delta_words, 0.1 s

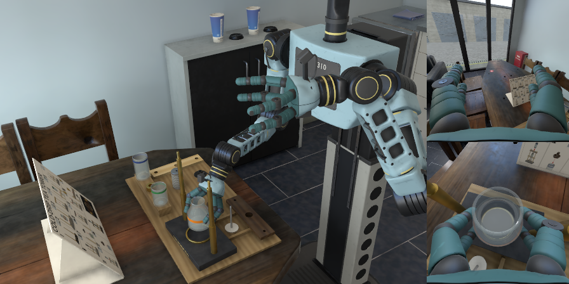R -96 884 1021, -46 72 -53, -76 0 65, 65, tips 19 -41 131, 19 41 131, -19 41 131, -19 -41 131. L 49 347 722, -99 7 -11, -11 -3 99, 112, tips 19 66 131, 19 -66 131, -19 -66 131, -19 66 131. Base. Camera 992, -3 51 86, 100 6 0

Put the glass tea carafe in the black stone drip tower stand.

R left 4 down 20 near 9 ccw 1 close 15t500510499i500484499m500484499r500516499 L right 1 away 1 tipaway 0i500500500 B500500500
